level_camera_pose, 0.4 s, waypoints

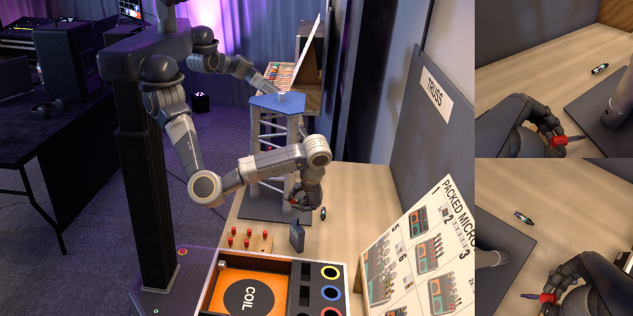R 159 692 956, -61 70 37, 74 67 -5, 8, tips 15 35 124, 24 59 126, 6 57 125, -10 42 56, -22 42 51. L 236 787 1364, -33 86 -39, -87 -12 48, 8, tips 15 -34 124, 23 -58 125, 6 -55 125, -10 -43 56, -22 -42 51. Base. Camera 861, -1 49 87, 100 2 0
R540673489439570537574567495008t500500500i500500500m500500500r500500500l500500500 L559697591467586461413488548008t500500500i500500500m500500500r500500500l500500500 B500500500

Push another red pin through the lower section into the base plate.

R553692502434544560566573519000t501511497i498493497m500495498r500501499 L562700579452562438421500561000t500491498i499504499m499505498r500501500
